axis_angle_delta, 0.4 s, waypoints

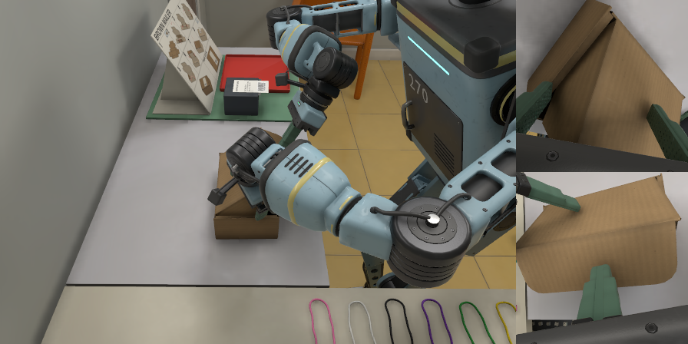R 440 -5 170, 51 10 -85, -6 -99 -16, 0. L 536 73 110, -1 -43 -90, 34 -85 40, 108. Base. Camera 623 680 733, -13 -73 -67, -98 17 1

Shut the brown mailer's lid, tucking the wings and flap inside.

right position: -1.0 0.2 -2.0; rotation: 0.45 0.47 0.76 0.1; gripper: 0.0
left position: 0.0 0.0 -0.6; rotation: 0.84 -0.03 0.53 1.0; gripper: 10.8
base: 0.0 0.0 0.0
